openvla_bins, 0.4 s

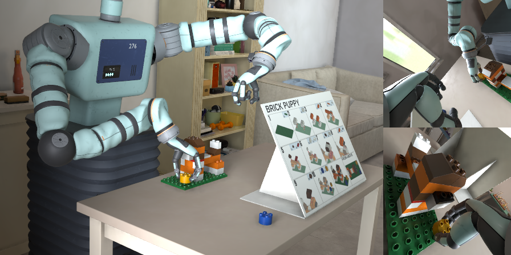R -15 136 1379, -5 98 21, 98 9 -19, 24, tips 13 19 104, 18 57 105, 4 56 105. L 148 -61 1349, -5 97 22, 70 -13 70, 28, tips 13 -12 91, 13 -67 92, 5 -37 62. Base. Camera 467, 5 -98 -22

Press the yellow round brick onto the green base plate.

126 130 127 128 123 127 30 129 134 125 128 125 127 128 126 128 128 128 128 128 128 128 88 128 128 128 128 128 128 128 128 128 128 128 128
